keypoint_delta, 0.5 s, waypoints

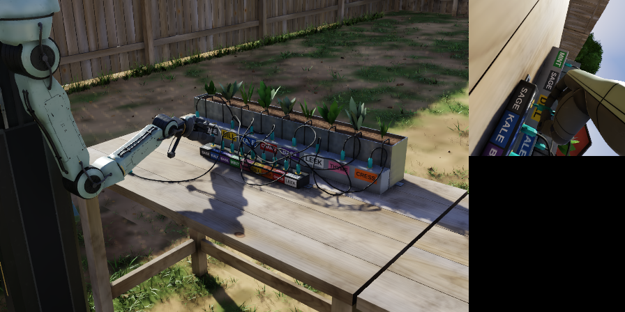R -95 689 1860, 88 38 27, -30 2 95, 1, tips 24 40 129, 25 66 131, 8 54 75, -14 52 67. Base. Camera 760, -1 38 92, 100 3 0

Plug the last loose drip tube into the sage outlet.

R500507500499501505502500496t503513494i503486491m500500500r500500500 B500500500
